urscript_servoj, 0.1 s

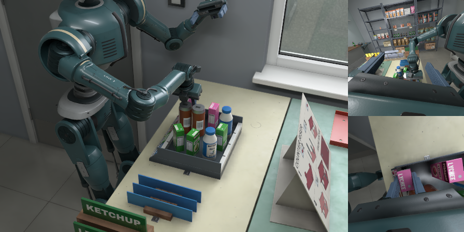R joints 73 10 -95 96 -107 63 -2, 374 110 116, 0 37 -93, 100 0 0, 31. L joints 26 36 20 107 -56 96 -61, 389 249 433, 6 -100 -7, -93 -3 -36, 110. Torso joints 485. Base. Camera 881 -1291 1152, -31 74 -59, 93 37 -1
servoj([1.2659, 0.1776, -1.6556, 1.6825, -1.8700, 1.0913, -0.0405]) # right
rq_move(183) # right
servoj([0.4597, 0.6223, 0.3412, 1.8593, -0.9723, 1.6792, -1.0578]) # left
rq_move(0) # left
set_torso([0.485])
set_base([0.000, 0.000, 0.0000])

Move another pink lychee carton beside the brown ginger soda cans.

servoj([1.2638, 0.1772, -1.6564, 1.6806, -1.8715, 1.0898, -0.0419]) # right
rq_move(156) # right
set_base([0.000, 0.000, -0.0001])
